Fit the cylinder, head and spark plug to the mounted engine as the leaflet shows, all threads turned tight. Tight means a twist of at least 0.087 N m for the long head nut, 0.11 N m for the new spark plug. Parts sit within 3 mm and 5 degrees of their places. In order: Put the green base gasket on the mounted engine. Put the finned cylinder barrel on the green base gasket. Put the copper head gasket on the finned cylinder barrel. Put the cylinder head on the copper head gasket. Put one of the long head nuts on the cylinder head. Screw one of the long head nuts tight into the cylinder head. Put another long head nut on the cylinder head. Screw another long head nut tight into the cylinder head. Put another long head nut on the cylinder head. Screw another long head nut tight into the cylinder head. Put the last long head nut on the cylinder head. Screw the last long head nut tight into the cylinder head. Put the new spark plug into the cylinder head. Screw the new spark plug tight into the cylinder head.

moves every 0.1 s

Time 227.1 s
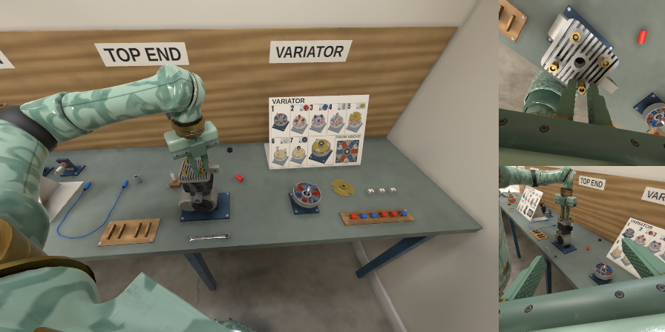C545 R581552268423512563556464575110e605598187 L467586331500600500586500552017e398543313

L499499500500443500500
L499500500500443500500
L500500500501443500500
L500499499501443500500
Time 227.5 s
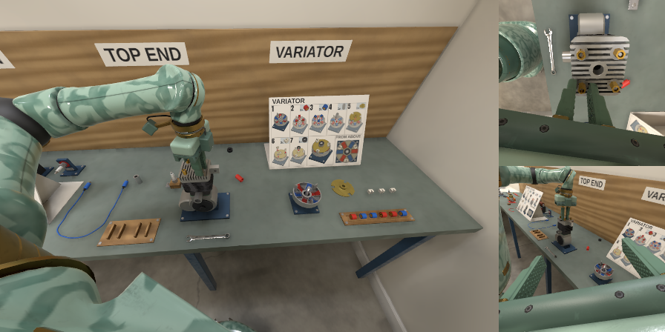C545 R581552268423512563556464575110e605598187 L467586331500600500516500599017e398539313

L500499499500443500500
L500500500500443500500
L500500500500443499500
L499499500500443499500
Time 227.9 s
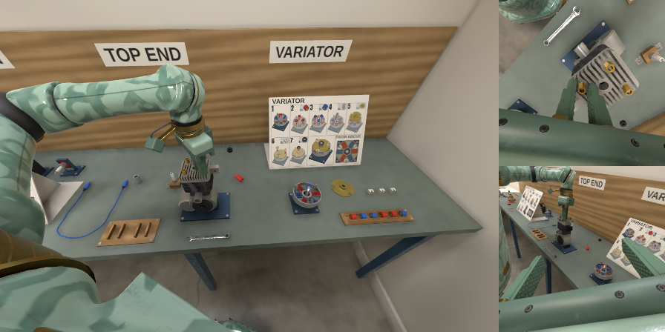C545 R581552268423512563556464575110e605598187 L467586331500600500435500576017e397536313

L499499499500443500500
L500500499500443500500
L501500500500443500500
L500499500500447500500
